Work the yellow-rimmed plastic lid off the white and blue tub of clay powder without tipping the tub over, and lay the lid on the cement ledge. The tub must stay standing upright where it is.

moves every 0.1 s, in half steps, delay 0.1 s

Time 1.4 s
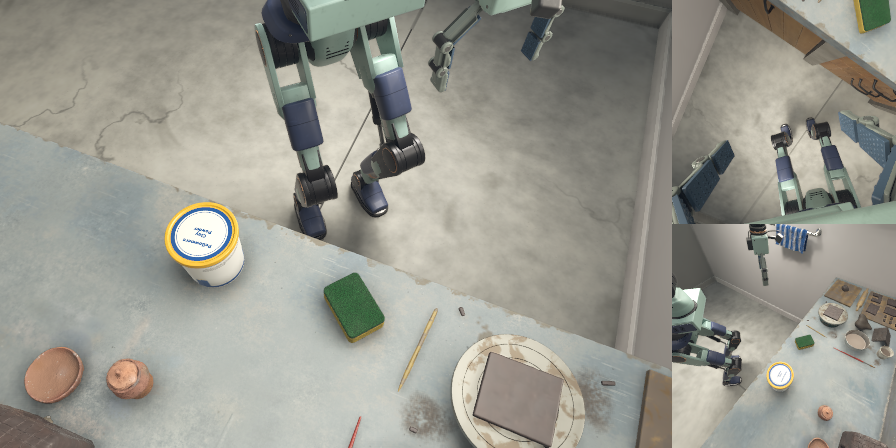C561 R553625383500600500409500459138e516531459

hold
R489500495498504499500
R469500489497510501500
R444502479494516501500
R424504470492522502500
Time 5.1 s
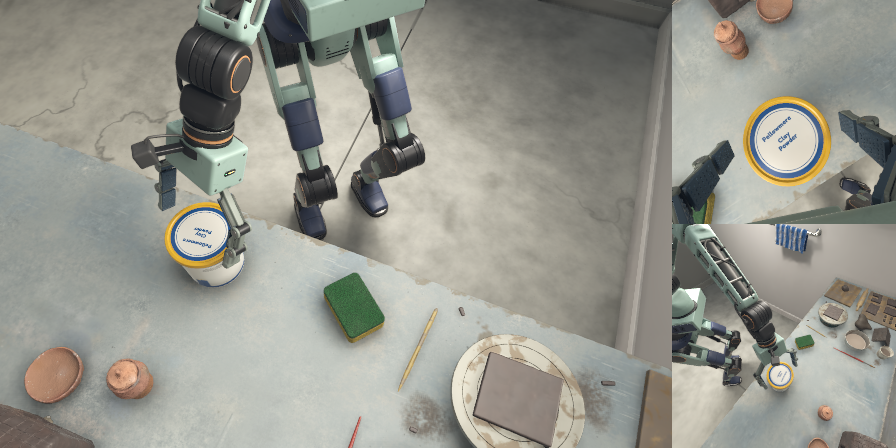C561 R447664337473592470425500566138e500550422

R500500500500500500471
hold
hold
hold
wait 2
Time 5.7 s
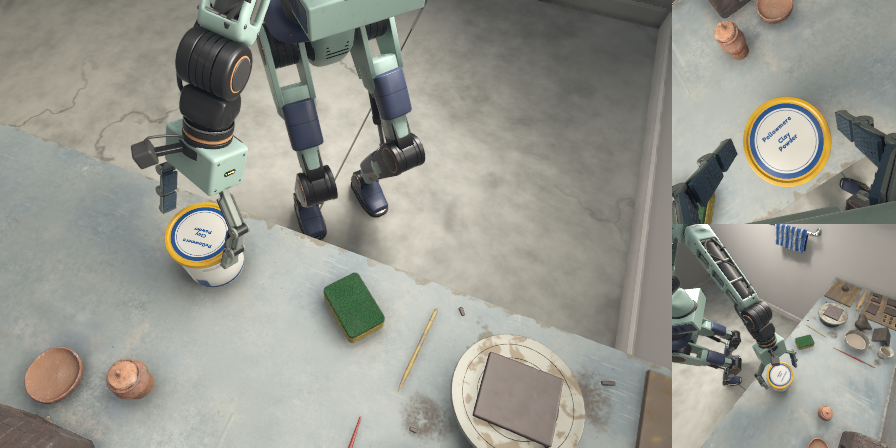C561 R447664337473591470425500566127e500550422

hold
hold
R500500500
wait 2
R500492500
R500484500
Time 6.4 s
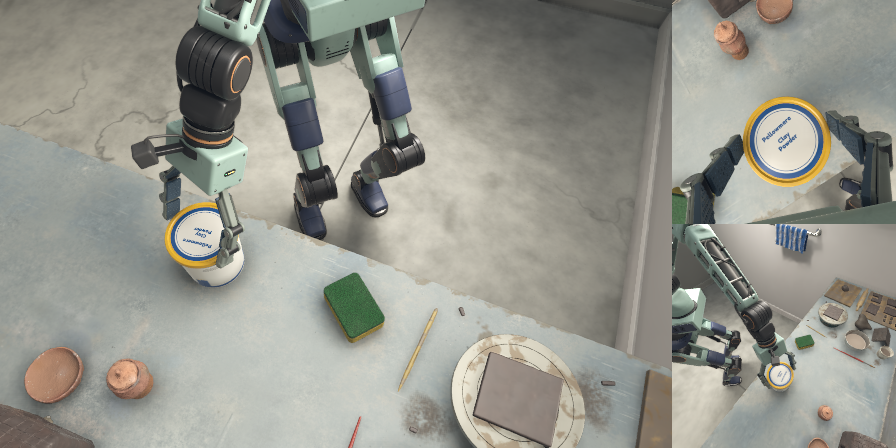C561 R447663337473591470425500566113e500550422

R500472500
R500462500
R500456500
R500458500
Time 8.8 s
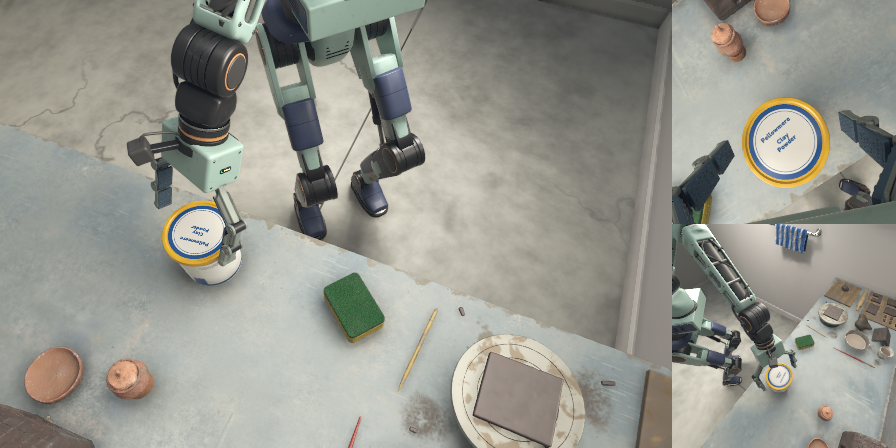C561 R445664338473591469425500566138e499549423

hold
R498500499500500500471
hold
hold
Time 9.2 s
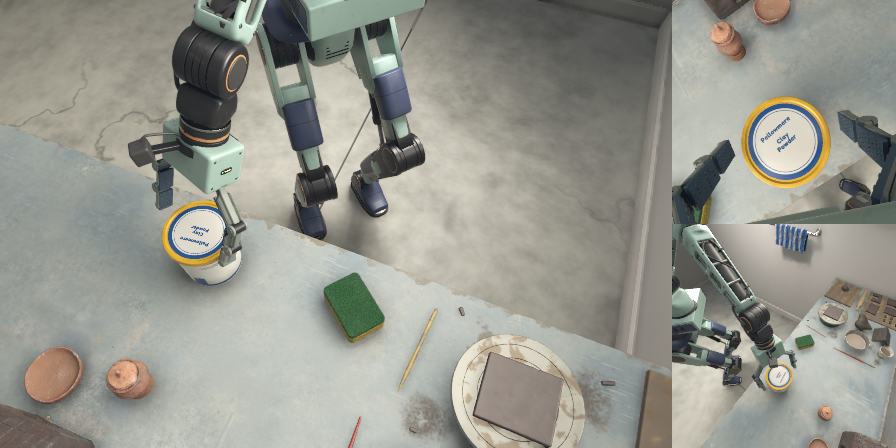C561 R445664338473591469425500566133e499549423

hold
hold
hold
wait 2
R499484502
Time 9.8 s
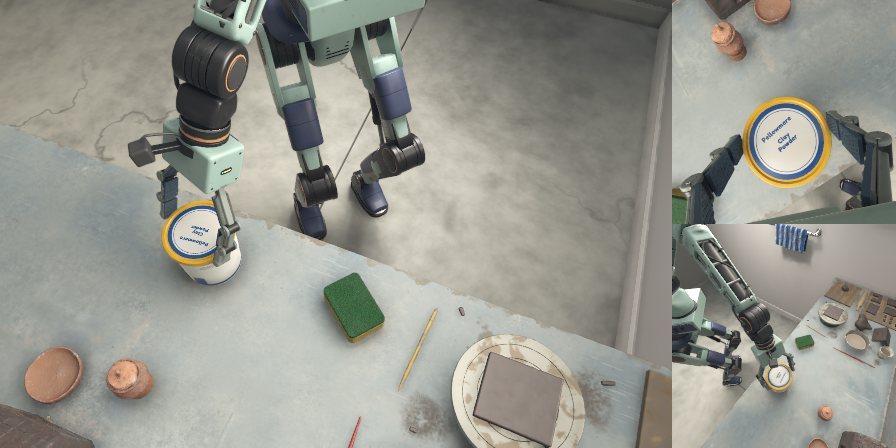C561 R446664338474591469425501566114e499549423

R499470502
R502476501
R501492498
hold
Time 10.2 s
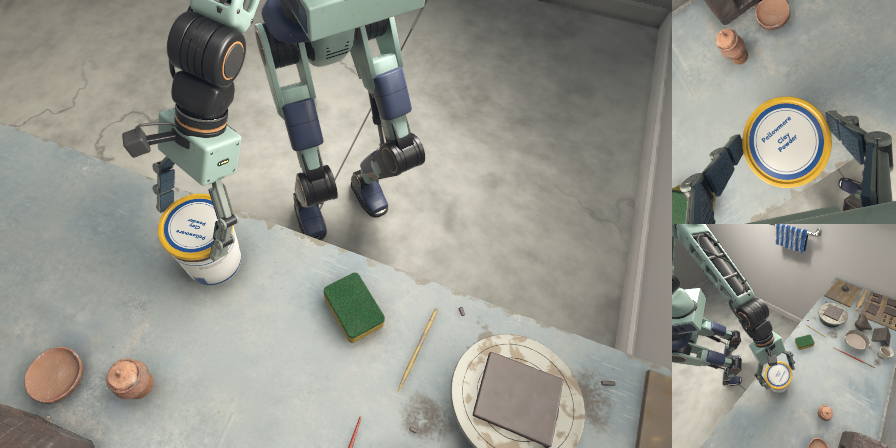C561 R446660338473591469425500566114e499548424

hold
R507486490500496500500
R517474475500494500500
R532476449500490500500
R546490425500488500500
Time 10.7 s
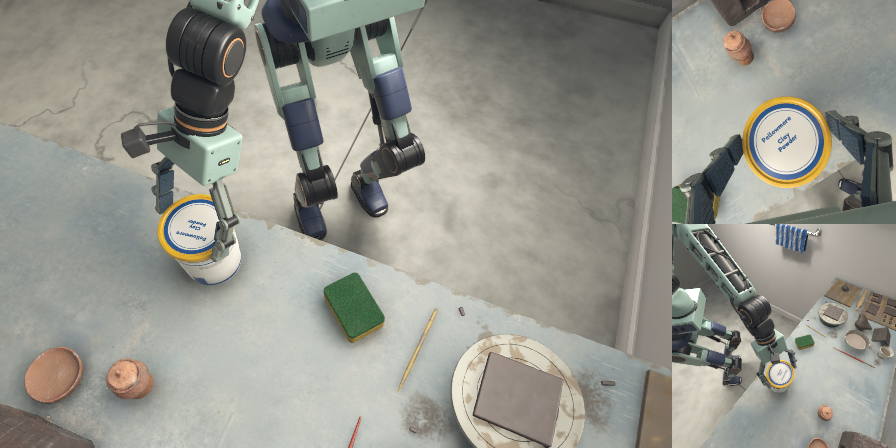C561 R447657336474591468423500564114e500547425

R552498409502486501500
R555504409499484502500
R555520412497484501500
R549540420498484499500
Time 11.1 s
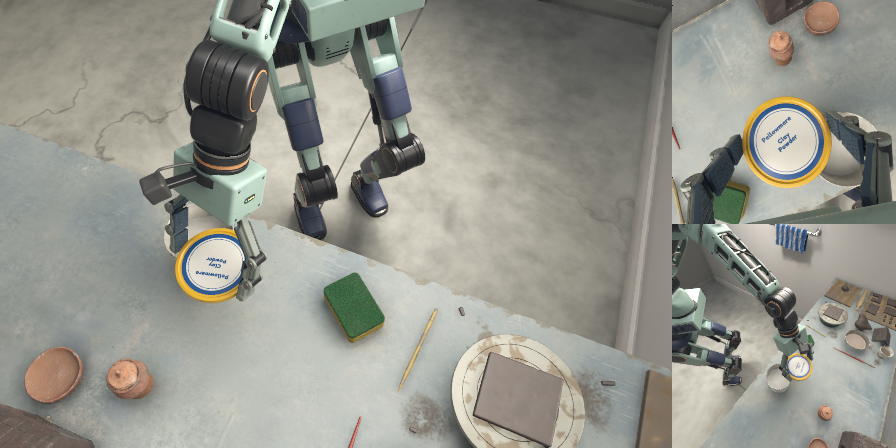C561 R458656317477592467417499556114e502556416

R541564429498484499500
R530580445497486501500
R520592467497490501500
R507594486
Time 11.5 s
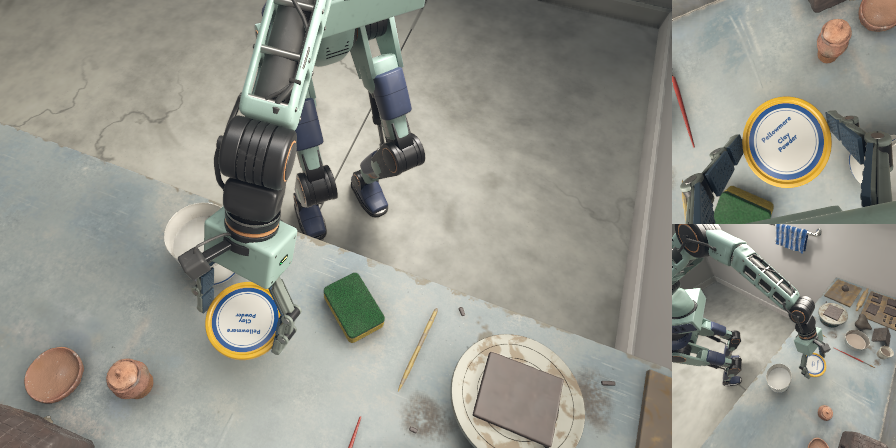C561 R468669302481592465411499546114e502570405

R501580496
R500558500
R499538502
R499524502
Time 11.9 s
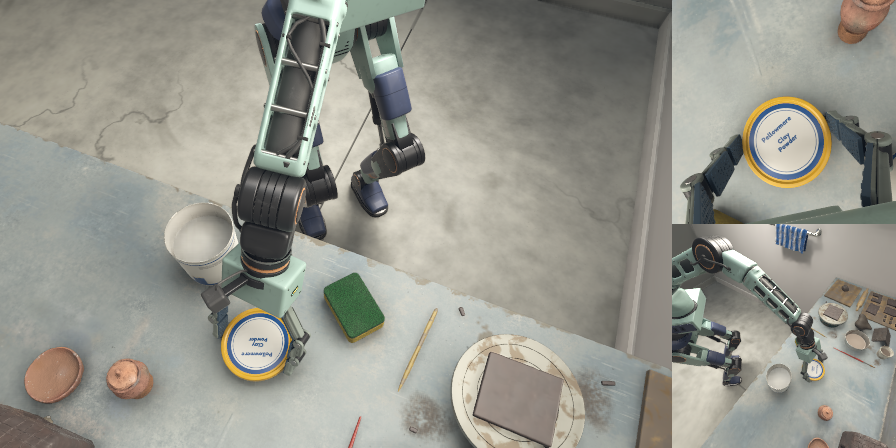C561 R469685300482591464410500544114e501580400

hold
hold
R499512502501500498523
hold
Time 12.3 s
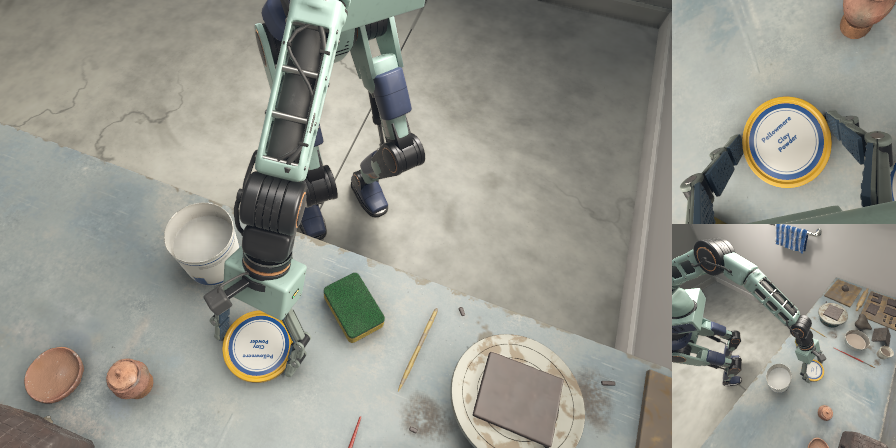C561 R469688300482591463410500544114e501581400

hold
R502502501
hold
hold
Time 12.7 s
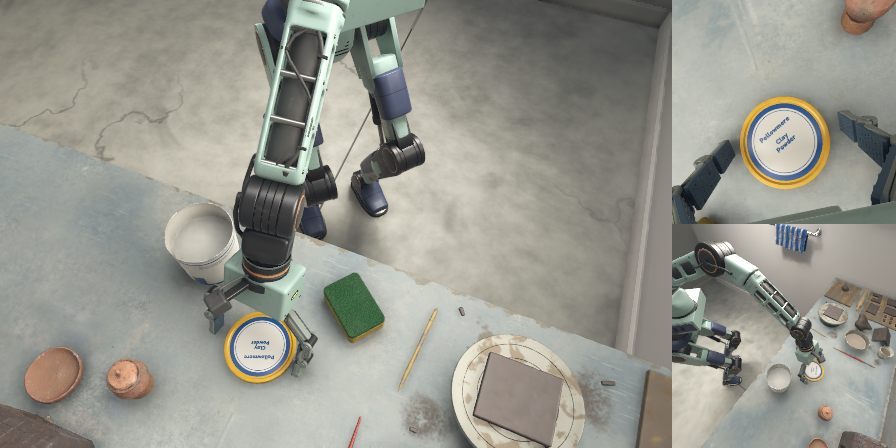C561 R469689300482591463410500544137e501581399

R500490500
R500472500
R502452504
R505434511
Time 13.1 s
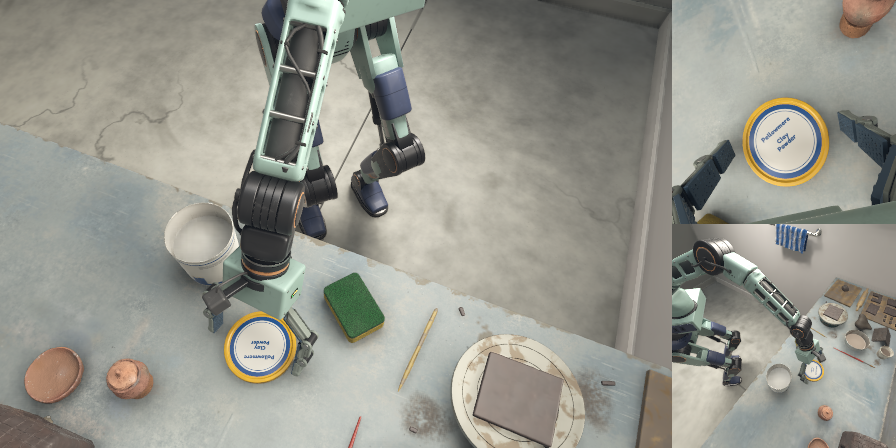C561 R469686300482591463410500544137e501579400

R507422514
R509420518
R510432521
R509448516
